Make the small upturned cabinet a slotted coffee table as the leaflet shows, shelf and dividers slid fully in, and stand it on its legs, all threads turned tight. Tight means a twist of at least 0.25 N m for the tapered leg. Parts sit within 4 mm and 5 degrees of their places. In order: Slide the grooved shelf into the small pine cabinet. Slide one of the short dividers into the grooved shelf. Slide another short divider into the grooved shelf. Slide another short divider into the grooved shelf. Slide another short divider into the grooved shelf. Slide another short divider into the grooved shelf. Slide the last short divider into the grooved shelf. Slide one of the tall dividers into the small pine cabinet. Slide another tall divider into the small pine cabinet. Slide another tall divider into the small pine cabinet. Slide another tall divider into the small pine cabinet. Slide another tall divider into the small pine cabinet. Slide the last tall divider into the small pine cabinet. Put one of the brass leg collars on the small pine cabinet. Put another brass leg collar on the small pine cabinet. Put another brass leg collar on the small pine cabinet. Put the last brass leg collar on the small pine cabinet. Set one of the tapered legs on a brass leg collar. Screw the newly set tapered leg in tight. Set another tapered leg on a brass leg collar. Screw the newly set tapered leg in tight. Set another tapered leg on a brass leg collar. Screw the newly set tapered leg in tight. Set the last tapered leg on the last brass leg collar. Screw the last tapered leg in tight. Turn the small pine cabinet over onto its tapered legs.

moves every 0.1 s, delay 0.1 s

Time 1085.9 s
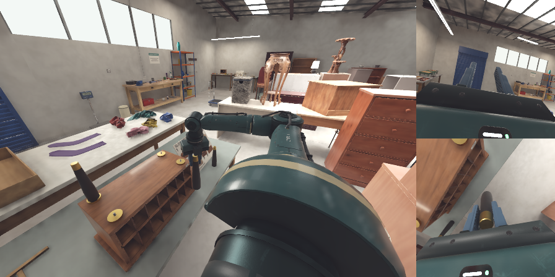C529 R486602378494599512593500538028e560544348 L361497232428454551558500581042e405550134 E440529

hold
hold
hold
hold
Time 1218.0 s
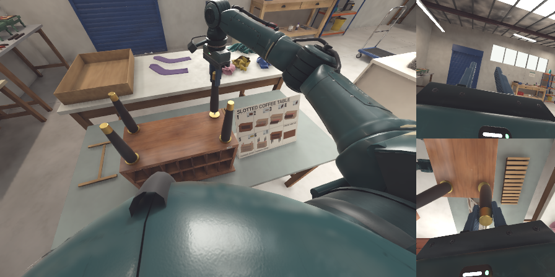C552 R509579385500600502450498586027e559538330 L403488331482454587598500520042e368541229 E483552

hold
R501501498499500499500
R502503496
R502503496499500500500
hold
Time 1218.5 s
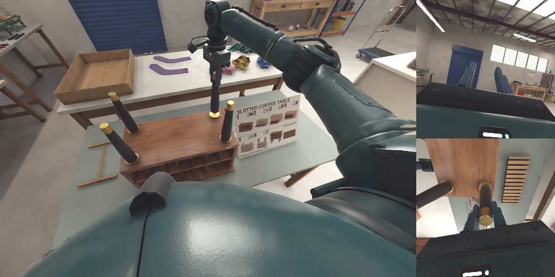C552 R510580384501600500450500586027e560539330 L403488331482454587598500520042e369541229 E483552

R500500500
hold
hold
hold
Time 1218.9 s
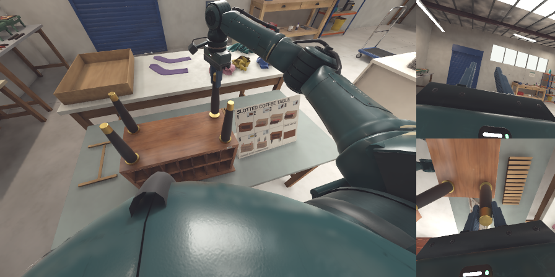C552 R510580384500600500450500586027e559539330 L403488331482454587598500520042e368541229 E483552

R500500500
R501502500
R501505500
R501505500
R500505500
R500505499
